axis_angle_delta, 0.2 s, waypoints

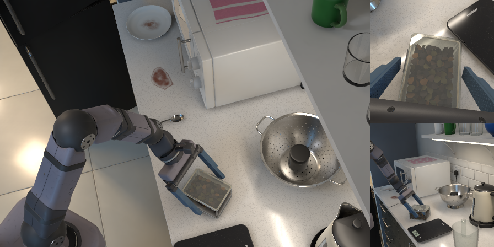R 417 -245 46, -1 -62 -78, -100 3 -1, 119. Camera -87 -600 1443, 41 33 -85, 51 -86 -8

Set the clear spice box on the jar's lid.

position: 0.0 0.0 0.0; rotation: -0.68 -0.16 -0.72 0.1; gripper: 8.8
